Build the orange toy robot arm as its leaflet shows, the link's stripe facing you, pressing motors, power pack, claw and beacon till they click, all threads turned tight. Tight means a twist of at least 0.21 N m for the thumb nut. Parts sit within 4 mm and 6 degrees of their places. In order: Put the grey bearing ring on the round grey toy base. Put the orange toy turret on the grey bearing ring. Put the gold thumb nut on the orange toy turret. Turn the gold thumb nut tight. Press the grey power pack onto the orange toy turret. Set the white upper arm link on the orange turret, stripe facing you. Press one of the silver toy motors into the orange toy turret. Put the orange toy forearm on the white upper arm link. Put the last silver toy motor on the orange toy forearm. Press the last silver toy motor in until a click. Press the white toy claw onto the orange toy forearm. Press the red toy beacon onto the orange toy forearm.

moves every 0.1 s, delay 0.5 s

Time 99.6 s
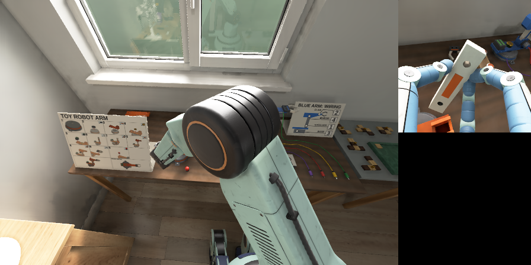C551 R496634363543537583579529446018t500475646i507511641m494511641e508539282

R490496494503486490500
R489498494503485490500
R490504494502485489500
R491511494501486490500
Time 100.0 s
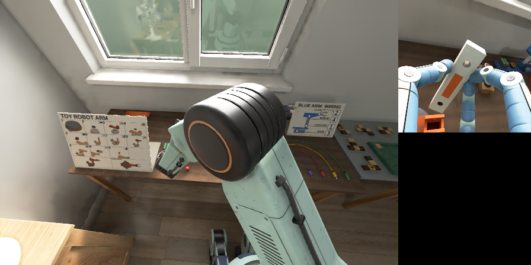C551 R492631362529528591592516465018t500475646i507511641m494511641e509537281

R494514496501490492500
R497512499500493494500
R500508500
R501503500500499499500
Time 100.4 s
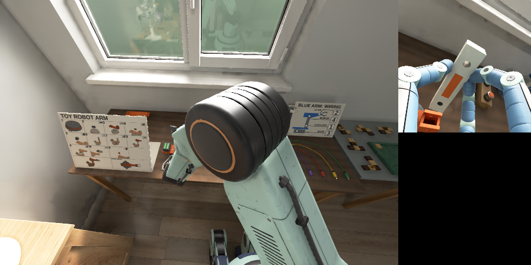C551 R487629359512521597599502487018t500475646i507511641m494511641e510536280

R500500500
hold
hold
hold
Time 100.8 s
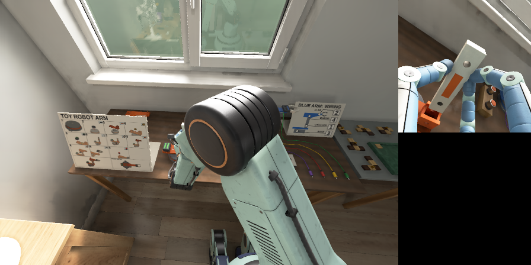C551 R485635358501520598600490501018t500475646i507511641m494511641e509539283

R501503498499500500500
R502505497498501500500
R501505498
R500505499
R500506500
R500505500
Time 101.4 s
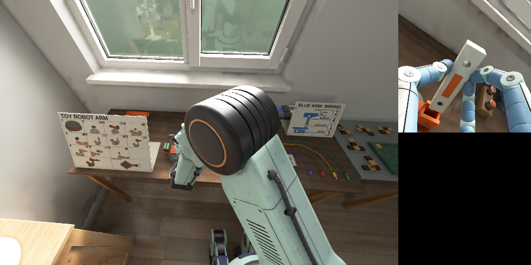C551 R485635358500520598599490502018t500475646i507511641m494511641e509540284

R500503502
R500501503
R501502502
R501504499501500499500
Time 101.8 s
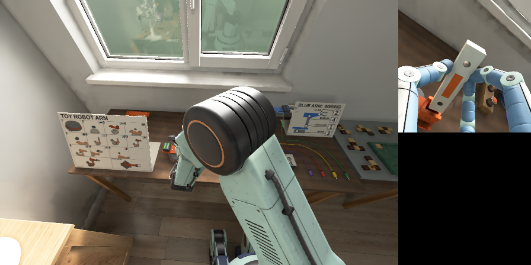C551 R485637357501521598599490501018t500475646i507511641m494511641e508541284

R499505494507500499500
R498505489512500499500
R499505490511499499500
R500505493507499500500
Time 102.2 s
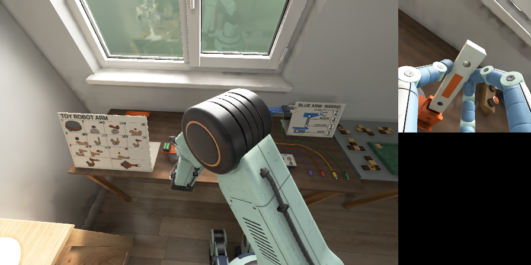C551 R485639357501521598600490501018t500475646i507511641m494511641e508542285

R499504496504500500500i490486491m510484490
R496502499503501500500
R497502499
R500503500
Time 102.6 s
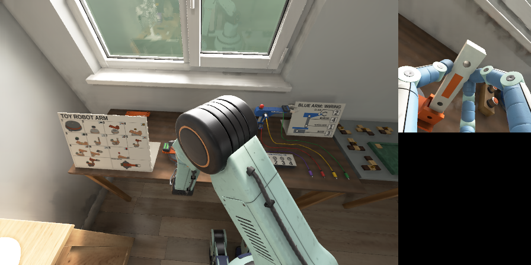C551 R485640355502512599599489500018t500475646i507511641m494511641e504548287

R505505500501500506500
R509505499501500511500
R507504499
R503501500500500502500
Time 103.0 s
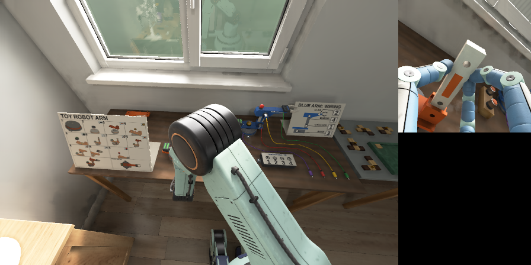C551 R484642353501504600599488499017t500475646i507511641m494511641e500553289

R500500500
hold
R500501500
R501505500500500501500
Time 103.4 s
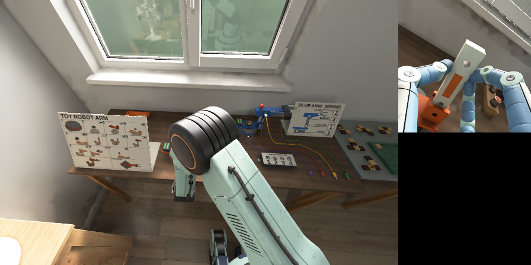C551 R486643353501503600600497499017t500475646i507511641m494511641e500555290

R502509500500500502500
R501510500
R500509499
R500507499
R500505500
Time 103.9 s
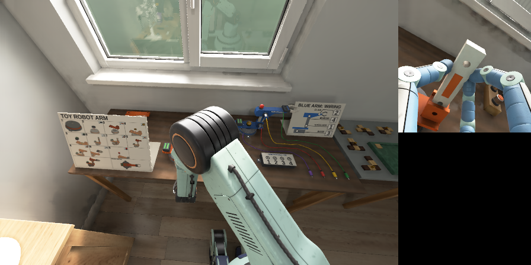C551 R487644353501503600600498499017t500475647i507511641m494511641e500556290

hold
R500501500
hold
hold
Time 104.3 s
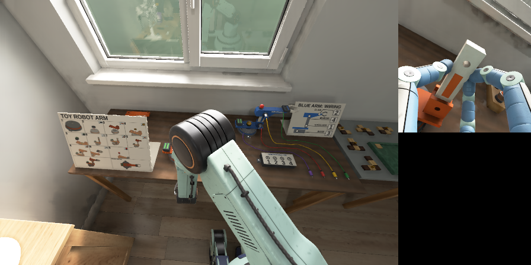C551 R488648353501503600600500499017t500475647i507511641m494511641e499559292

Rt500512495i495493496m506493495
Rt500501500i499500500m501500500
Rt500498500i502501500m498501500
Rt500496500i503502500m496502500
Rt500490499i514505502m485506502
Rt500490499i519506504m479506504
Rt500497500i516504504m483504504
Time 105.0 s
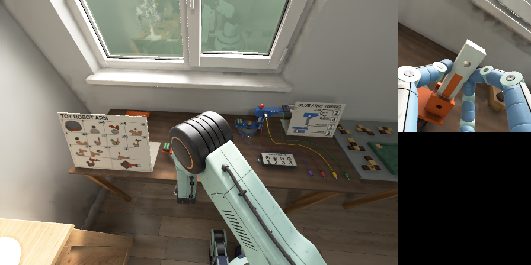C551 R488649353501503600600500499018t500474647i507511641m494511641e499561292

hold
R500500498i505500501m496500501
R500500488i503500501
R501498477498501498500t500505500i498498501m502497501
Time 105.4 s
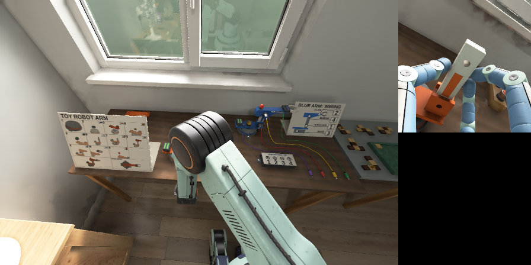C551 R488649353501503600600500499028t500469647i512513642m489514642e499561292

R508494472496505494500
R517491474494510491500t500505500i496498500m503498500
R521489486494515492500t500506499i493496498m507496498
R522488498496518495500t500501500i499499500m501500500
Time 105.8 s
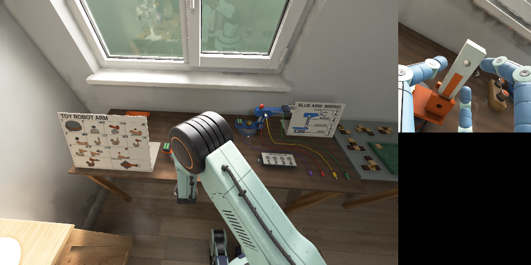C551 R488649353501503600600500499050t500465647i527517646m472517646e499561292

R522489503497519498500
R520490504497519500500m498501501
R518491504496519501500
R516492505496519502500
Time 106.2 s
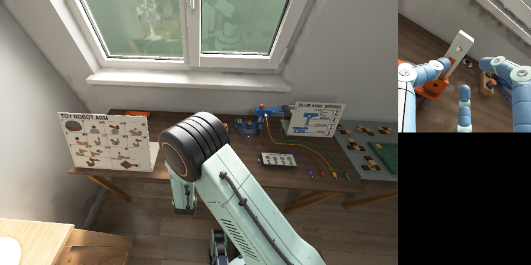C551 R492647342509509599599492492044t500470647i526515647m474515647e496555286

R515493506497518504500
R514494507497517506500
R513494508497517507500
R512495508496517507500
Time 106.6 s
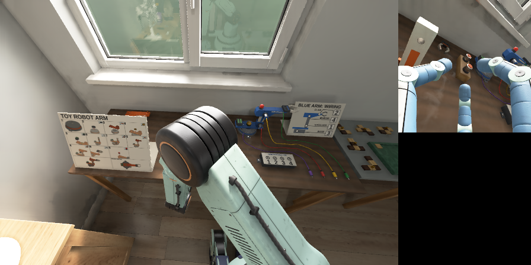C551 R502642341535513593593486466040t500472647i524514646m476514647e497549283

R511497509496517508500
R511497510497516509500
R510497510497516510500
R510498510497515511500
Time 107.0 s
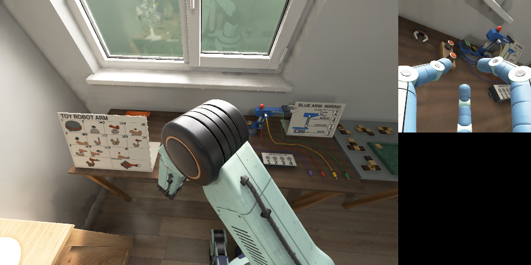C551 R509639343558520579582489443041t500472647i524514647m475514647e501545282

R510499510497514511500
R510500511497514512500
R509500512498514512500
R508500512498514513500
